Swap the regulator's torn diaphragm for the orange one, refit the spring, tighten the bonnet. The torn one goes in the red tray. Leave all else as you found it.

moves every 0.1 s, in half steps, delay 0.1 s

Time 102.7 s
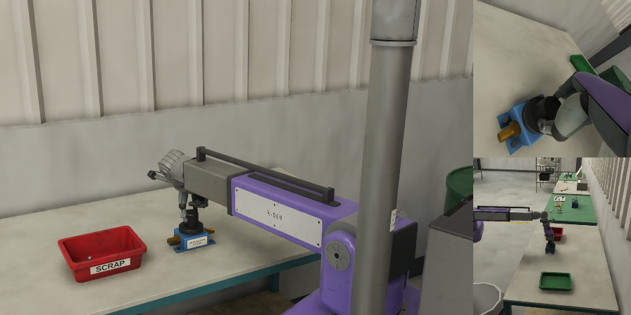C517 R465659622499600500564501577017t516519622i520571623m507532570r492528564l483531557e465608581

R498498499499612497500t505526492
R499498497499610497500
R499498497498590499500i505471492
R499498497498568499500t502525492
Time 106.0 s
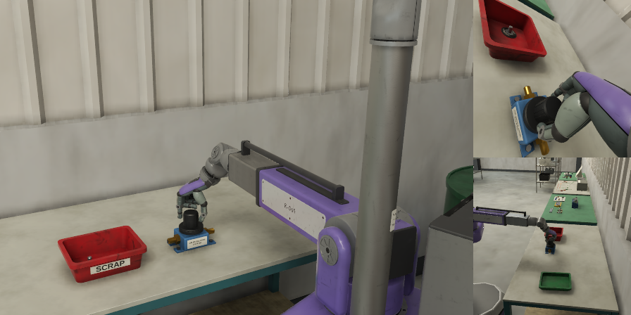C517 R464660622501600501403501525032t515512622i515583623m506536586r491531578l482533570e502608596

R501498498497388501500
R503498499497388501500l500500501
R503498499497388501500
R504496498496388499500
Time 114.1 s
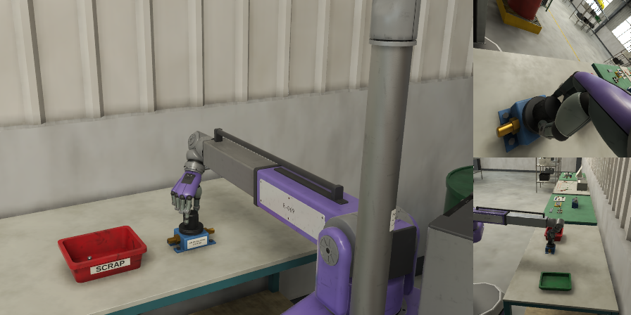C517 R464660622500600501464500407022t515518622i515575623m507536586r491531578l482532570e482609627

R501498498498522499500t500503499i501492499r500500499l501500500
R501498498500546500500t502518495i503479496m500498497r500499496l501499497
R502498501500574500500t503531490i505467490m500498496l502499496
R502498501500596500500t503531490i505466489m500498496r500499496
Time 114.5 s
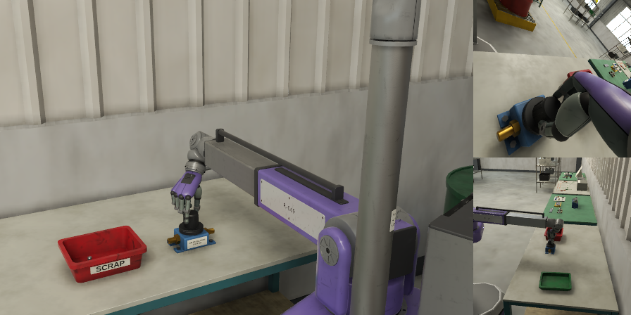C517 R464660622500600500446500416020t515518622i516571623m507536585r491531576l482532568e488609623

R503498499500602500500t504534488i502464487m500498496r500499496l502500496
R503498499502604501500t507533488m500498496r500499496l501500496
R502498501502604501500i506465488m500499496r500499496l501499496
R503498499502604501500m500499496r500499496l501499496
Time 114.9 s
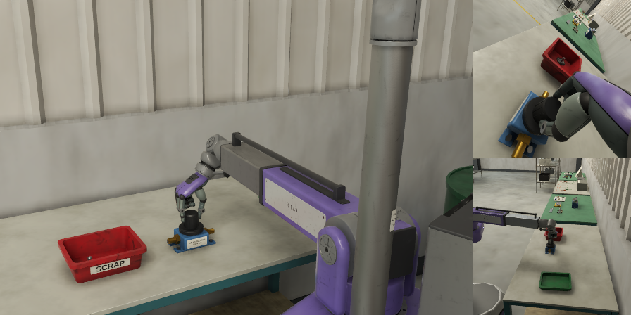C517 R463660622501600500405501469018t514519622i517571623m507533580r492530572l483531563e499609609

R503498499502604501500m500499496r500499496l501500496
R503498499502604501500m500499496r500499496
R504498498502604501500t506533488m500499496r500499496l500500498
R504498498502604501500i504465488m500500496r500500496l500500498
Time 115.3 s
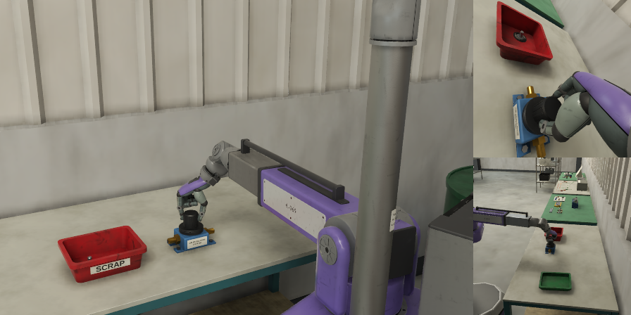C517 R463660623501600499407501538017t514519622i517571623m507532575r492528568l484531558e501609591

R504498498503604499500
R504498498503604499500t505532489i504465489m500500497r500500497
R502498497503604499500
R502498497503592499500
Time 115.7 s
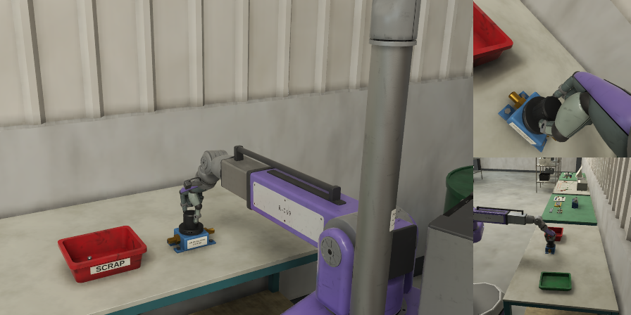C517 R464660623500600499453501588017t515519622i516572623m507532571r492528565l483531556e492609578

R502498497501574498500t504530490i504466489m500501499r500501498
R502498497501546498500t505529491i504467490
R502496497501522498500t506528491i503468490
hold
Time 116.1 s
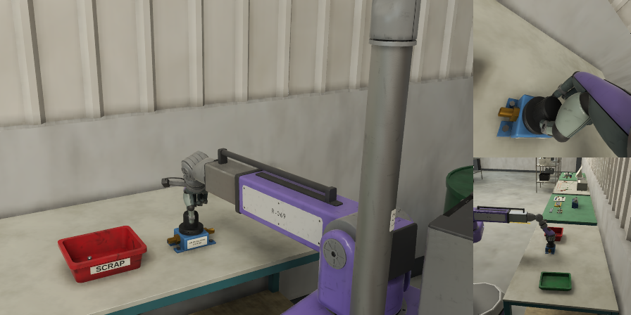C517 R464660623500600500494500600017t513519622i516572623m507533570r492529565l483531556e484609575

Rt508527492i504469491
R502498497500502500500
Rt507528491i502468490
Rt506529490i500466489
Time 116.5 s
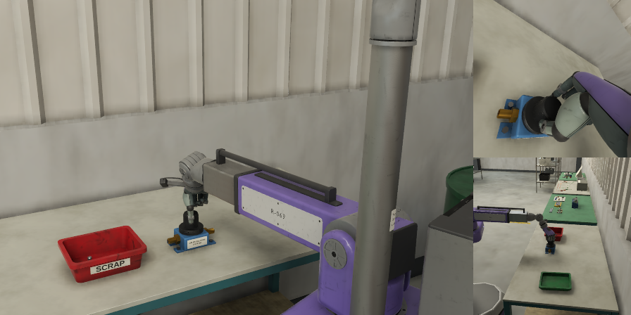C517 R465660623500600500496500600017t515519622i520572623m507533570r492529564l483531556e484609575

R499498497500504500500t507531489i502464488
R502496497500518500500i505466489
R502496497500530500500
R502496497501530498500t507530490i505467490
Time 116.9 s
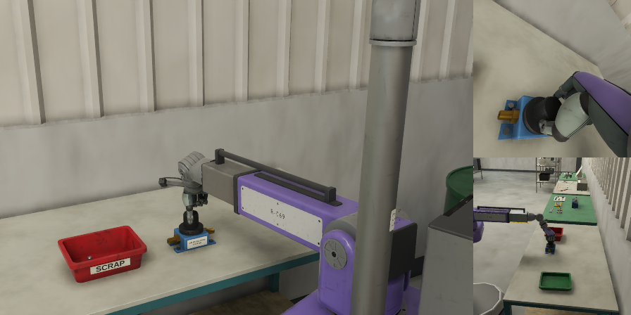C517 R464660623499600500502500600018t515519622i514572623m507533570r492529564l483531556e482609575

R502496497501524498500
R501498496500518500500
R494498498500516500500t506533488i490464486
R494496498500514500500t511533488i487463485
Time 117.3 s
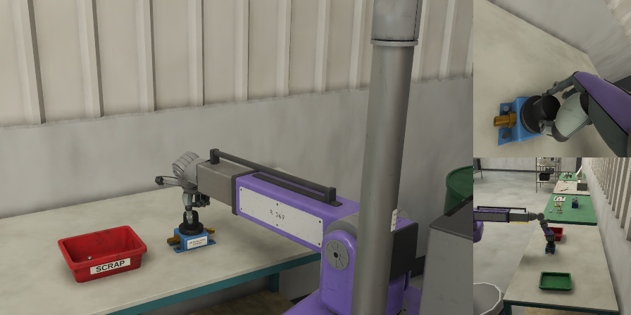C517 R465660623500600500518500598015t513520621i535567623m507533570r492529564l483531556e479609575

R497498498500516500500t515533488i491462484
R504498498500526500500t517533487i499463486
R505496496498536499500t516532488i503466489
R501498498500500500500t516531489i502468490
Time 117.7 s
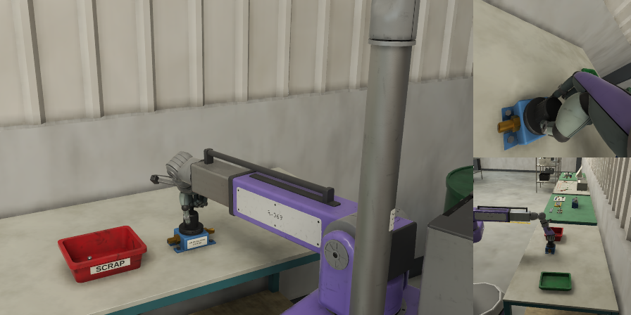C517 R464660623499600500531500595017t512519621i518571623m507533570r492529564l483531556e474609576

hold
Rt499528490
hold
hold
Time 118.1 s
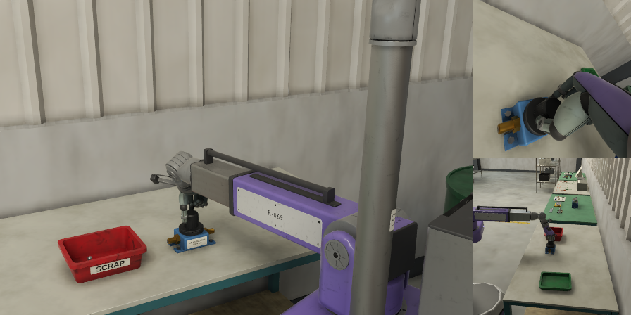C517 R464660623499600500527500596016t521521621i518570623m507533570r492529564l483531556e476609576

R504496498500504500500t497527491
R508496496499512497500t497526492i502470491
R509496494499522497500t497525492i501471491
R507496493499528497500t497524492
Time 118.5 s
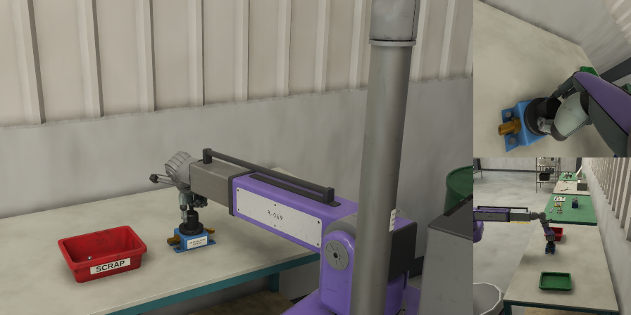C517 R464660623499600500533500595016t520520622i520570623m507533570r492529564l483531556e474609576

R506496495499530497500i500471492
R512496494499532497500t501524493
R513496492498532499500i503470492
R512496494498526499500
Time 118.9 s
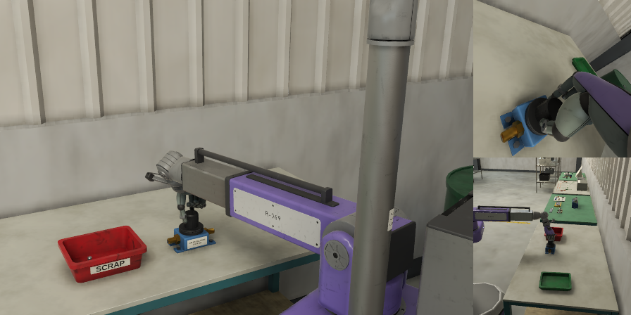C517 R463660623500600501550500587016t514521621i521571624m507533570r492529564l483531556e469609578

R512496494498520499500t505523493i498473492
R512496494499516497500
R510496492499514497500t505521494i498475493
R513496492498514499500i498475493
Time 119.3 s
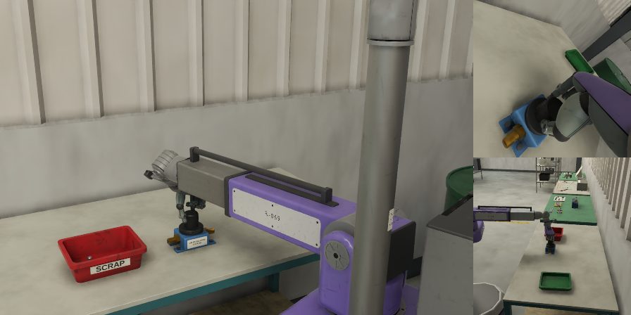C517 R463660623500600501559500581016t511521621i521570623m507533570r492529564l483531556e467609579

R503498499500500500500t506523493i498473492
hold
R505496496
hold
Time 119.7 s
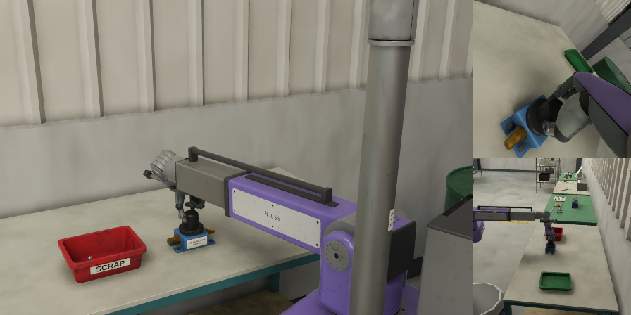C517 R463660624499600501559500581016t508520621i518570623m507533570r492529564l483531556e466609579

hold
Rt508521495i501476494
Rt504510498i500489498r500500499
R508494496t500499500i500501500r500500501
Rr499500500
Rt500499500r500500499
R505494496i499500500r500500499
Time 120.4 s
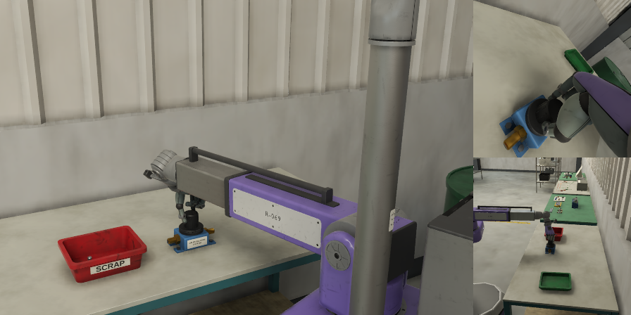C517 R463660624499600501559500580019t508518621i519573623m507533570r492529565l483531556e467608579

R502476497t500499500i499500500
R502452497502500501500t501495500i499505500m500500503r500500502l500500502
R506434495505494513500t504492500i498509499m500501508r500500505l499500505
R513426487510488524500t505491500i498513499m500502509r499502509l499501510
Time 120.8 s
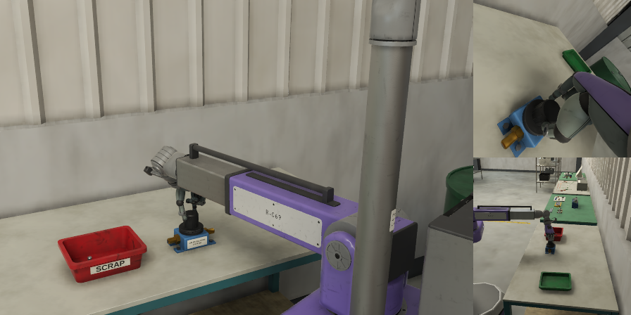C517 R463654623499600502560500580024t509515621i517576623m507533571r492529566l483531557e468602578

R523426474513484533500t504491501i498512499m499502509l499501507
R530432463515484535500t503491501i499510499m499502508r499501504l500501505
R537444453514484536500t502494500m500502507r500501503l500501502
R537454450515482535500r500501503l500501502
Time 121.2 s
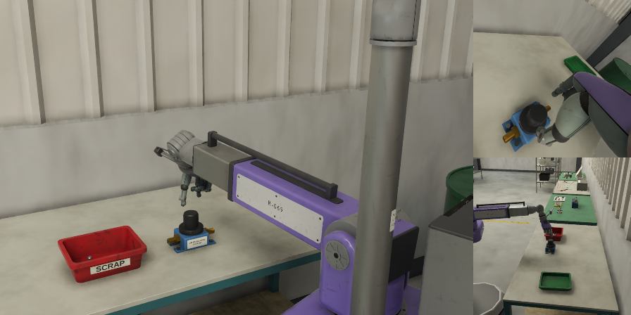C517 R466642619480598508552504585041t514505622i515589622m506535582r491530574l482531565e480594570

R534466458517484536500m500501503r500501503l500501502
R524474468513484533500i500501500l500500504
R515486481509490523500l500500504
R507492493
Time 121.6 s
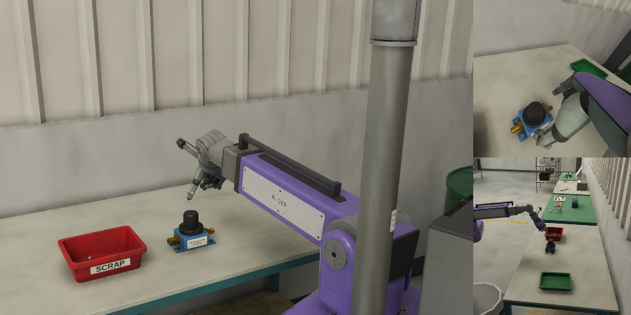C517 R471634611455588514540506592047t515502622i515592622m506536587r491531578l482532569e501593556

hold
hold
hold
hold
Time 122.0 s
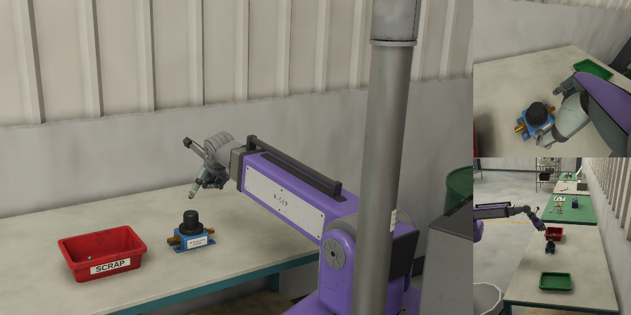C517 R472633610453587514539506592047t515502622i515593622m506536587r491531578l482532570e502593556

hold
hold
hold
hold
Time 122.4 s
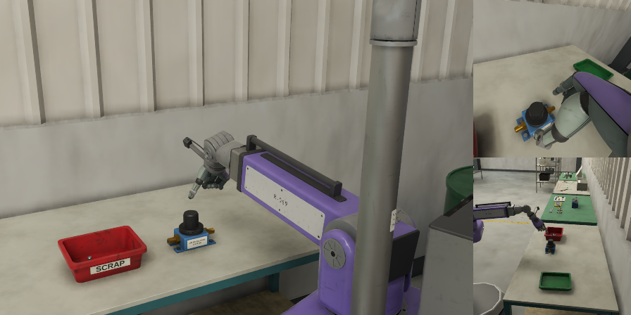C517 R472633610453587514539506592047t515502622i515593622m506536587r491531578l482532570e502593556

hold
hold
hold
hold
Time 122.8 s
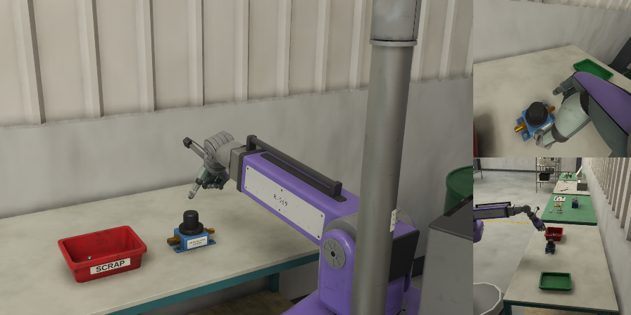C517 R472633610453587514539506592047t515502622i515593622m506536587r491531578l482532570e502593556

done
